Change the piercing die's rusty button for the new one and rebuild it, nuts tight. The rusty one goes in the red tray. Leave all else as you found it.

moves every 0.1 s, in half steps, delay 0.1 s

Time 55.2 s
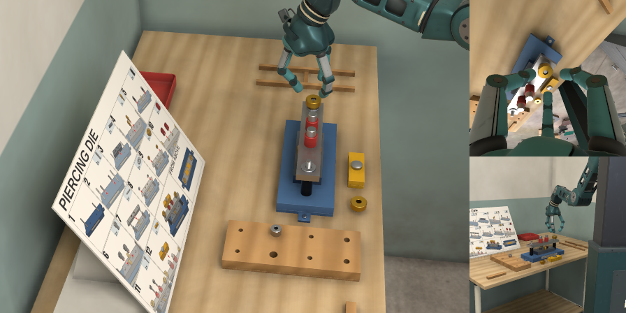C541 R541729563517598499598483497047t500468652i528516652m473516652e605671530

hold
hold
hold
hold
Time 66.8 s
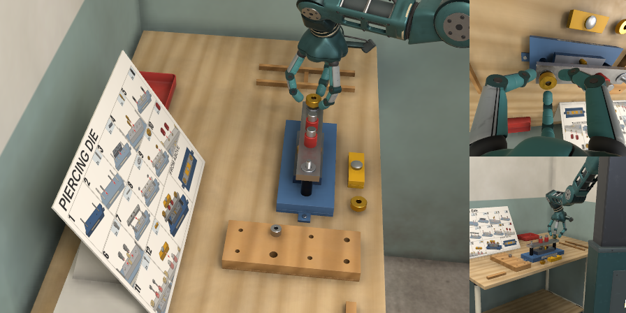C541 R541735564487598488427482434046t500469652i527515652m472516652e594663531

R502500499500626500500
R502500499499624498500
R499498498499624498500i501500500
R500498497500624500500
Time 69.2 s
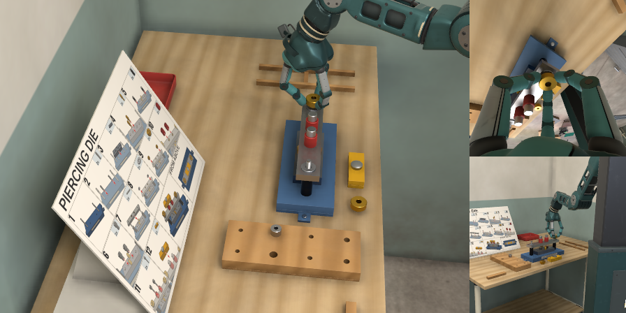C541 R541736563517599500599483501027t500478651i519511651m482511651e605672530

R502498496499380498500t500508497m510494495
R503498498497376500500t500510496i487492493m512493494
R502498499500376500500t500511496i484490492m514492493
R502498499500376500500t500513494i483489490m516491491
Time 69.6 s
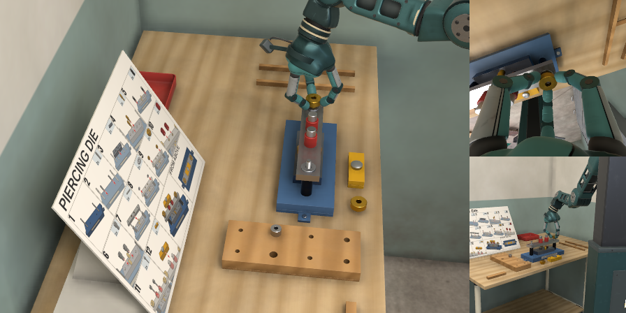C541 R541736563511598513564483574027t500478651i519511651m482510651e601667534

R502498499500376500500i483489490
R503498500499374498500i483489490
R503498500499374498500t500512495
R503498500500376500500
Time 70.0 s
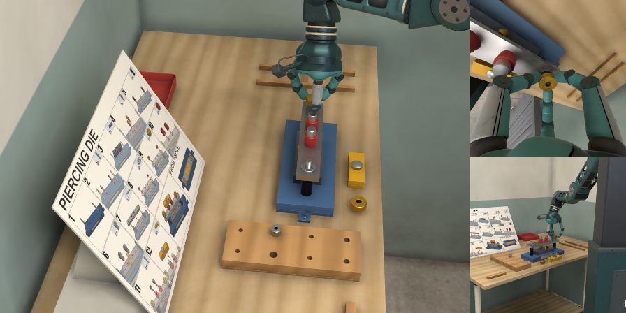C541 R541736563496598517482482597026t500478651i519511651m482510651e594659537

R503498500500376500500
R501498502502376499500
R500498500502376499500
R500498500500376500500
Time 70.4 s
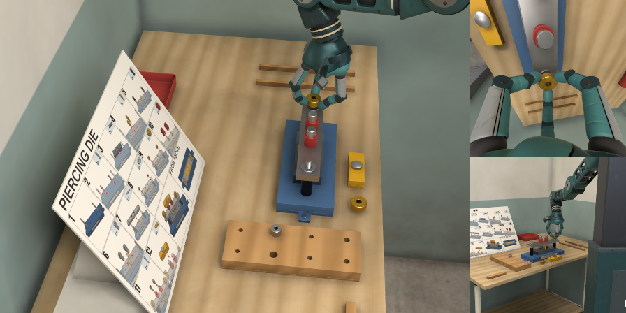C541 R541736563484598508414482547026t500478651i519511651m482510651e590655536

R500498500500374500500
R498498501500374500500
R498498501503374500500
R497498500503374500500
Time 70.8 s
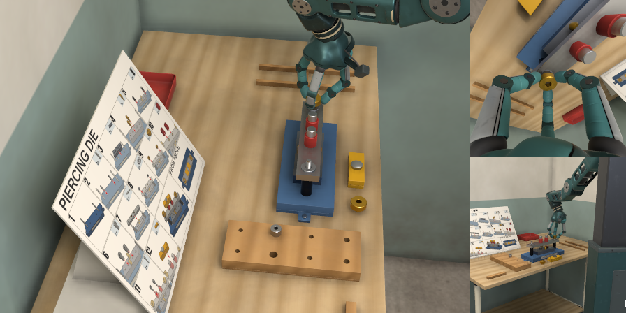C541 R541736564484598492409482462026t500478651i519511651m482511651e592660532

R499498498501376502500
R497498500500376503500
R499498498500374503500i483489491
R499498498501374502500t500509496i487491493m512493494
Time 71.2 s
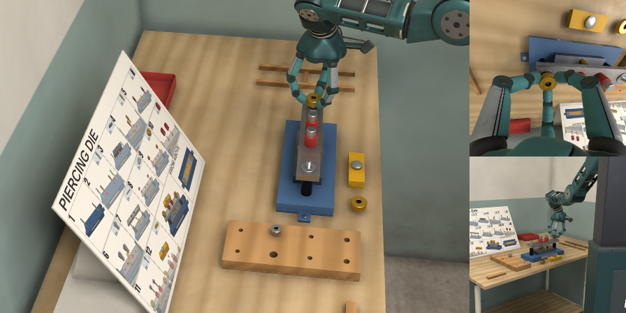C541 R541736564496598482472482406026t500478651i519511651m482511651e599668528

R498498497501374502500t500503499i496497498m504497498
R498498497500392503500t500499500i501500500m499500500
R502498499500474503500t500499500i501501500
R503496500500564503500t500499500i502501500m499501500
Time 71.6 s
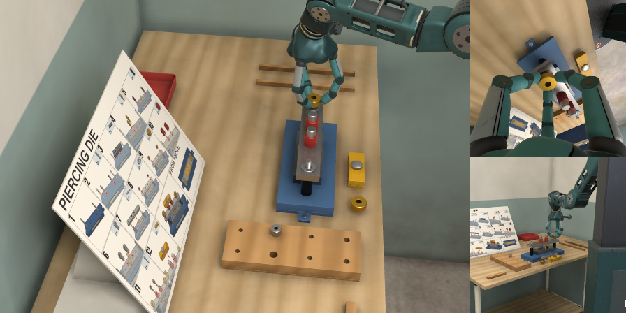C541 R541735564510598485547482414030t500476651i520511652m480512651e603672527

R503496500500614503500t500498500i502501500m499501500
R501496502500624503500t500495500i506503500m495503500
R501498502500626500500t500493500i506503500m494504500
R500500500500626500500t500495501i505503501
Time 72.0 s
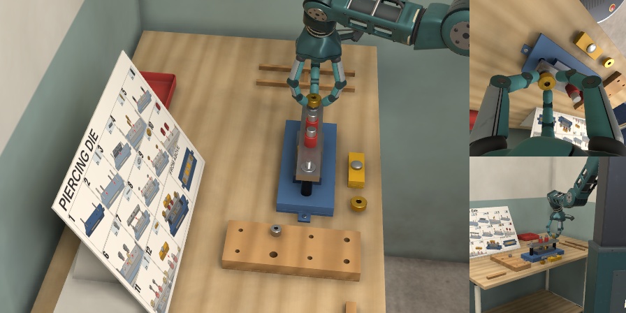C541 R541735564493598483463482409040t500471651i524514651m475514652e598667529

R500500500500626500500m497502501
R502500499500624500500i502501501
R500498500499624498500
R499498498499624498500
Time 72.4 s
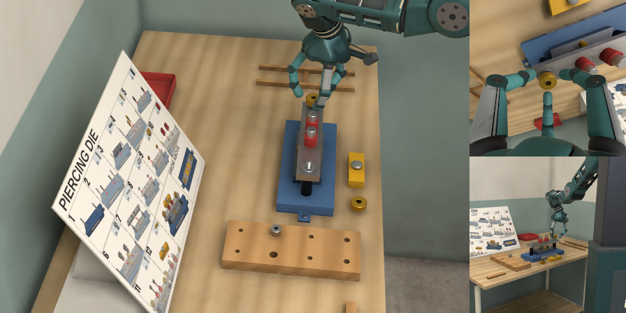C541 R541735564483598493409482462047t500469652i527516652m472516653e592660533

R499498498499626498500
R500500497500624500500
R502498499500624500500
R500498500498624501500
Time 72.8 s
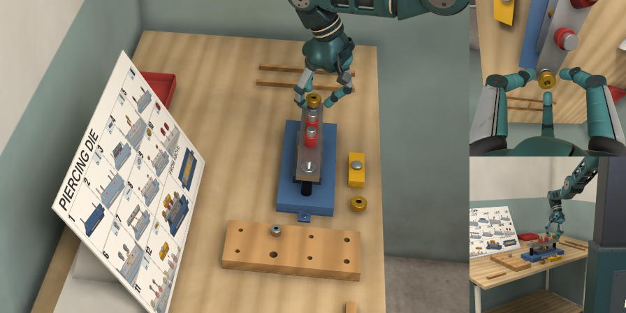C541 R541735563485598509413482547047t500469652i527516653m472516653e591655537

R500500500498624501500
R498500501498626501500
R497500500500626500500
R498500501500624500500
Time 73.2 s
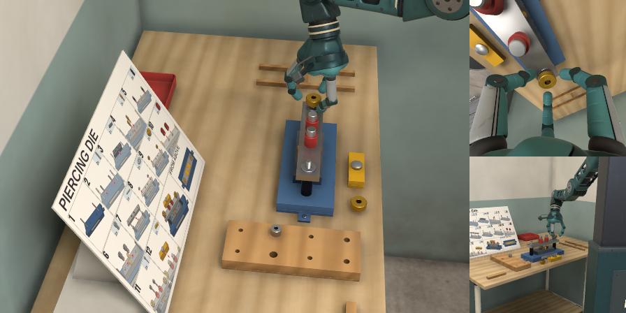C541 R541734564499598518493482598047t500469652i527516653m472516653e596661537

R500502500498624501500
R498502501500624503500
R498502501500624500500
R500502500500626500500t500502500i497499500m503498500
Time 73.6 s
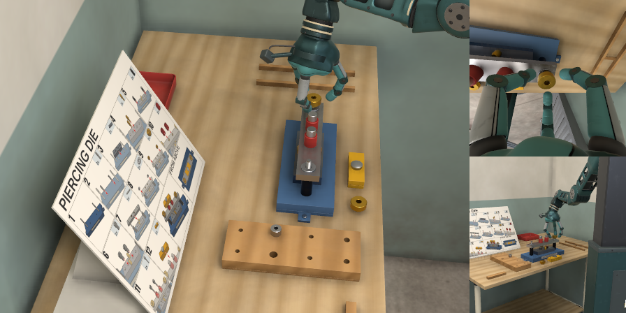C541 R541735564511598513564482575047t500469652i527516653m472516653e602668534

R499504498500626500500t500508500i493496500m508496500
R499504498501616502500t500512500i489494500m511494500
R499502498501574502500t500501500i498499499m503498499
R500500497501528502500t500505497i492495496m508495496
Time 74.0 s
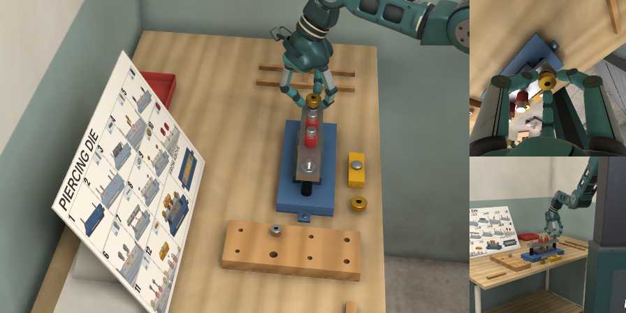C541 R541735563517598500598483502030t500477653i520512653m480512653e605672530

Rt500511494i486492492m514492492
R500500500500500500500t500513495i483490492m516491492
hold
hold
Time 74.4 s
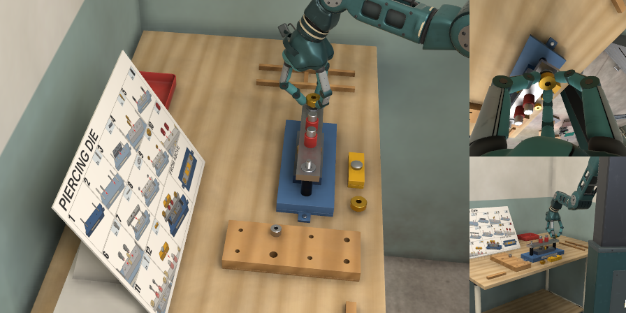C541 R541735563517599499598483496027t500478651i519511651m482511651e605673530

Ri484491492m515491492
Rt500512495i484491491m516491492
R500500500i483490491
R502502499
Rt500513495m517490491
Rt500513494i482490490
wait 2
R500500497500450500500
R502500496502400499500
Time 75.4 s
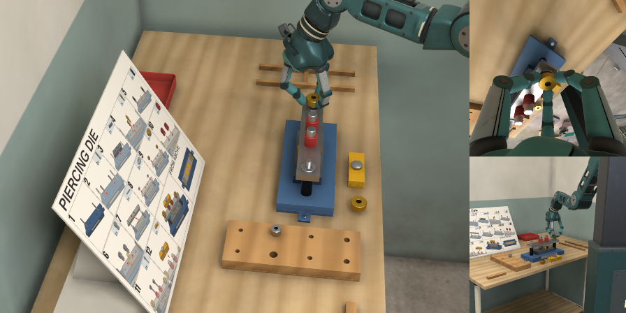C541 R541735563517599502598483508026t500478651i519511651m482510651e605672530

R502500496500378500500
R502500496499376498500
R503500498499376498500
R503500498500374500500
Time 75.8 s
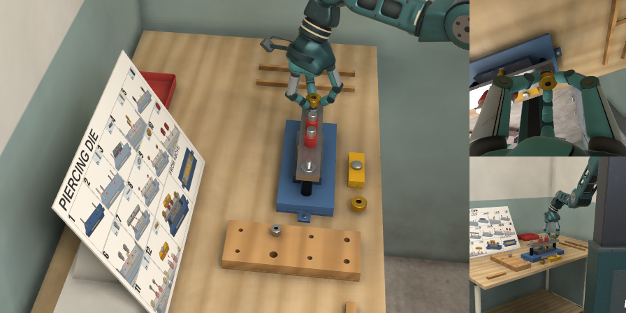C541 R541735563511598514564482574026t500478651i519511651m482510651e601667534

R503500498500376500500
R502500499499376498500
R503500500499374498500
R503500500500374500500
